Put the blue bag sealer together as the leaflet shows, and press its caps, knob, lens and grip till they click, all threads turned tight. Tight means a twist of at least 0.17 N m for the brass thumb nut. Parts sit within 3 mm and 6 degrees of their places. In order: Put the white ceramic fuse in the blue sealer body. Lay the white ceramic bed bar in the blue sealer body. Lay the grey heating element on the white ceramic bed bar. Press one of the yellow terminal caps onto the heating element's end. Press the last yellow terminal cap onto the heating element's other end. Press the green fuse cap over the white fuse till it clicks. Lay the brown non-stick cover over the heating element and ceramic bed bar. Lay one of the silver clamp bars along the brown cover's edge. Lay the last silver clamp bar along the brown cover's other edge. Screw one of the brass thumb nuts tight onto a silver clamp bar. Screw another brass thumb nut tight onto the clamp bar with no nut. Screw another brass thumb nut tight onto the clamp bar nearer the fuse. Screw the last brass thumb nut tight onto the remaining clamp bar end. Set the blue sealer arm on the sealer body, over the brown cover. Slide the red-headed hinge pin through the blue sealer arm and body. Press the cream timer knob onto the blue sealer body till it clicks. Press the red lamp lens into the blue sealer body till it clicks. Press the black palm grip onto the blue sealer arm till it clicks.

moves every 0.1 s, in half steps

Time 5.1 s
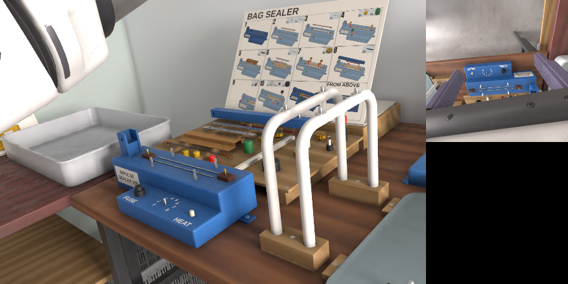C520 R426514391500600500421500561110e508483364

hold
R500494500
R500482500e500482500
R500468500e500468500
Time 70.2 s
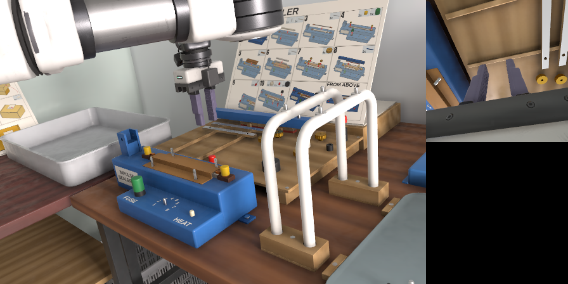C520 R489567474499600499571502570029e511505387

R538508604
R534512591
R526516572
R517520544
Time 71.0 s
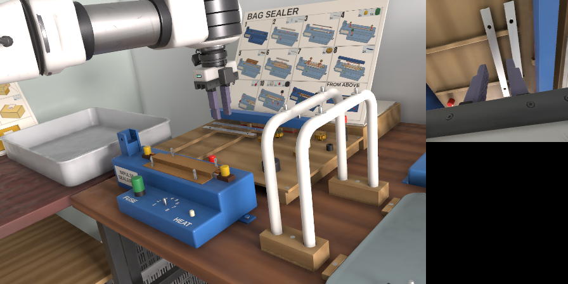C520 R497572495499600499571501570029e500508406

R500500500
R500502500
R500512500
R500524500
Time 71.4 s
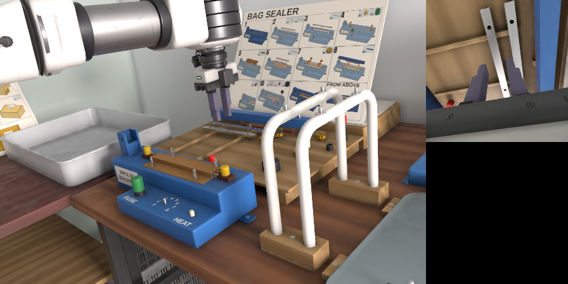C520 R497573495499600499571501570029e500508405

R502536500
R502540500e498526500
R500532500e498524500
R498522500
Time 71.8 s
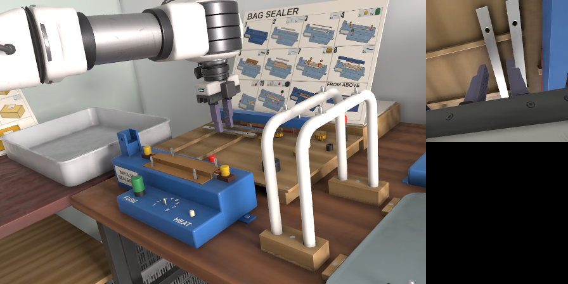C520 R497581495499600499571501570029e499513406

hold
R500504500
hold
hold
R500500500500500500478
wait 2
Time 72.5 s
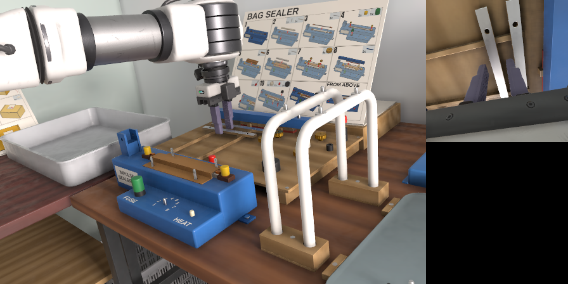C520 R497582495499600499571501570029e499514406

hold
hold
hold
hold
hold
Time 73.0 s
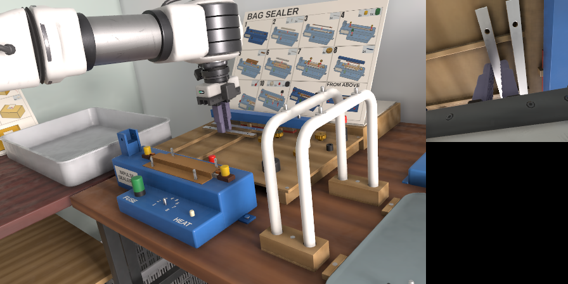C520 R497582495499600499571501570013e499514406

R500484500
R500464496
R493440475
R484428451
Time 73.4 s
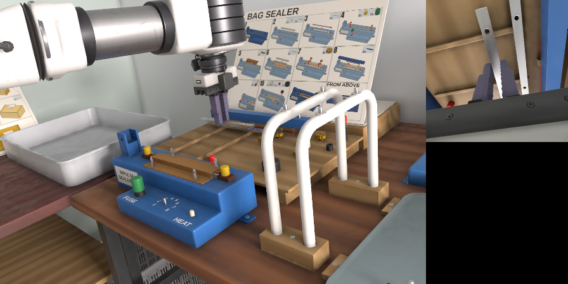C520 R496573492500600500571500570013e501510404

R475438424
R469458405
R468478395
R466488391
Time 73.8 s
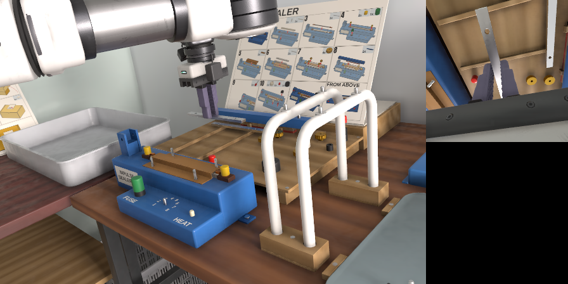C520 R490565473500600500571500570013e511504387

R465494389
R465498389e526504412
R466502391
R466506395
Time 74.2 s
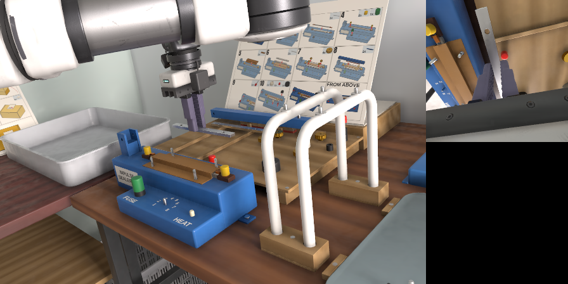C520 R483565450500600500571500570013e517504368

R470508409
R476510426
R485514453
R493518477
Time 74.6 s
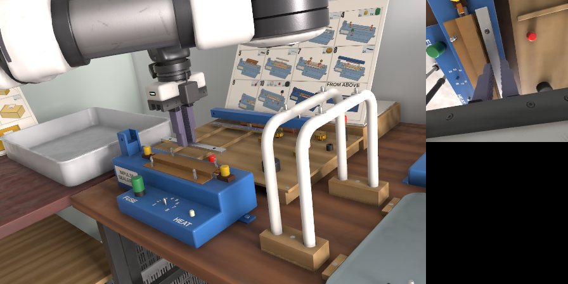C520 R480567437500600500571500570013e518505356

hold
R500504498
hold
hold
R500510500
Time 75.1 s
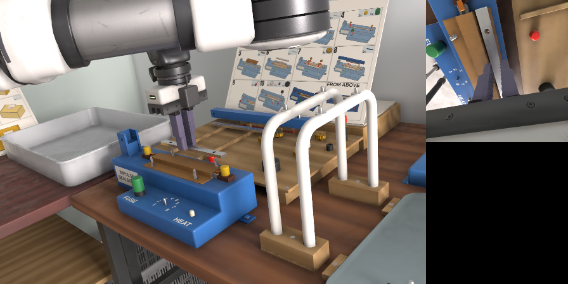C520 R479568436500600500571500570013e518505355

R500520500
R500522500
R500518500
R500510500
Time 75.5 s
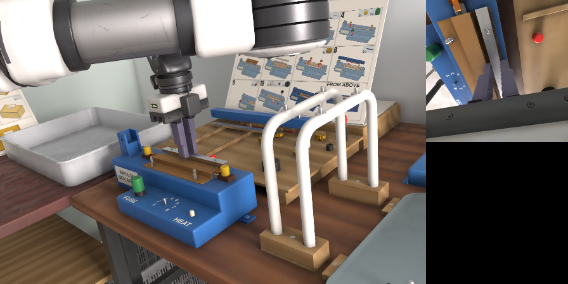C520 R479572436500600500571500570013e518507355

hold
hold
R502500500500500500510
R502500500500500500507
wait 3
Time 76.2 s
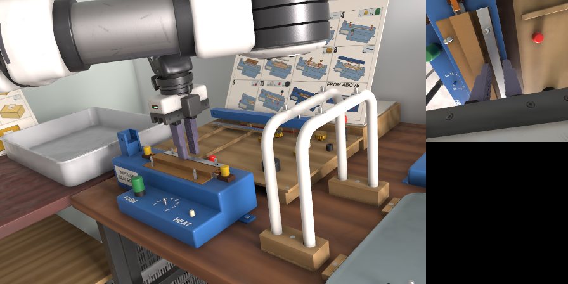C520 R479573436500600500571500570020e518508355

hold
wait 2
R503490508
R506480521
R518480554
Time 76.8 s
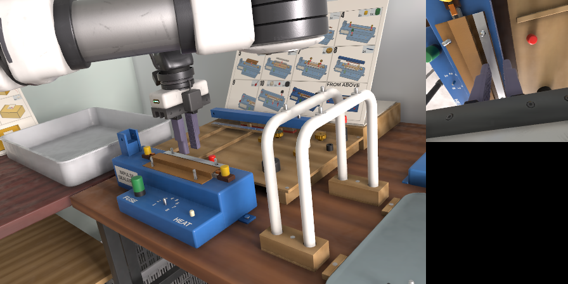C520 R481570439500600499571500570020e518507357

R530486583500500500510
R537492600
R540496606e483508582
R540498608
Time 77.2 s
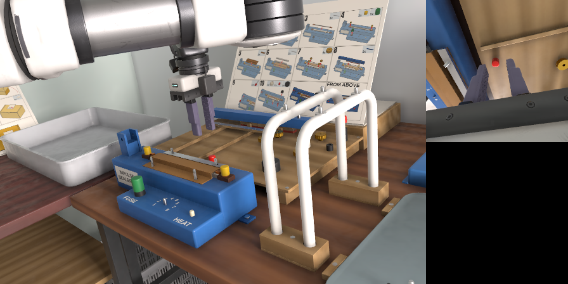C520 R487568458500600499571501570030e516506372

R540500606
R538502606
R540502608
R540502608
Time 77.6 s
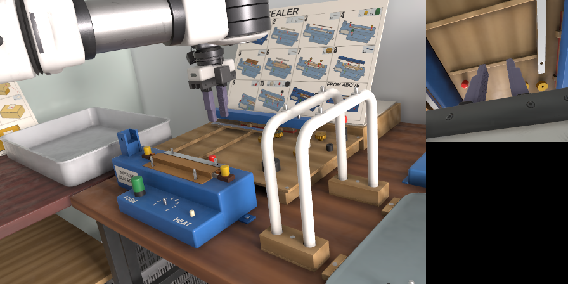C520 R496569483499600499572502570030e509506391

R540504602
R534508589
R526512572
R517516546
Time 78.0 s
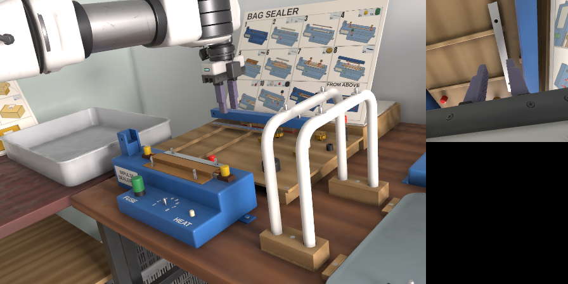C520 R502570500498600499571502570030e497507409

R509518523
R505512508
hold
hold
hold
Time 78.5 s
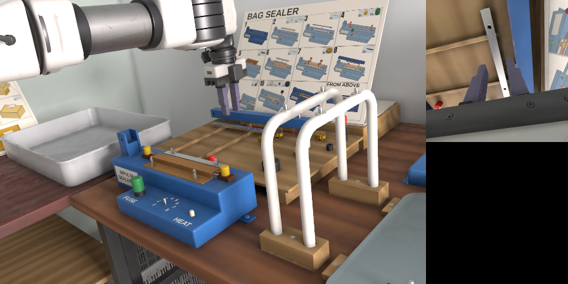C520 R503572501499600499571501570030e494508412

R500512500
R500524500
R500536500
R500540500
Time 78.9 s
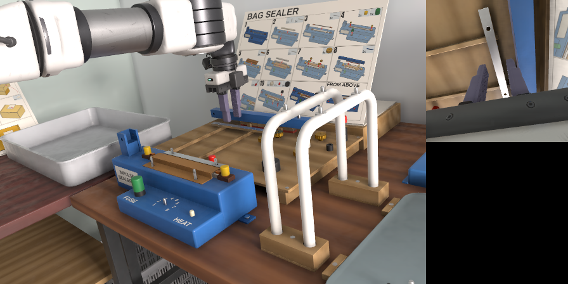C520 R503578501499600499572501570030e494510412

R500534500
R500522500
R500510500
R500504500
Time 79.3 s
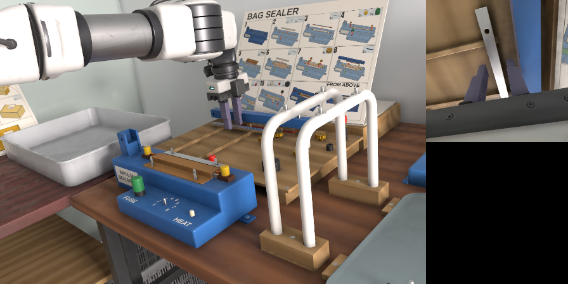C520 R503582501499600499572501570030e493513413

hold
hold
R500500500500500500477
hold
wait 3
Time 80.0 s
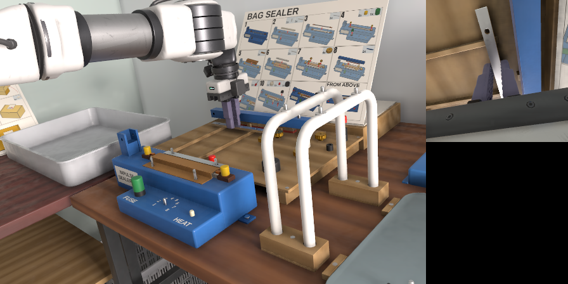C520 R503582501499600499572501570013e493513413

hold
hold
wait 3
R500484500
R498466496
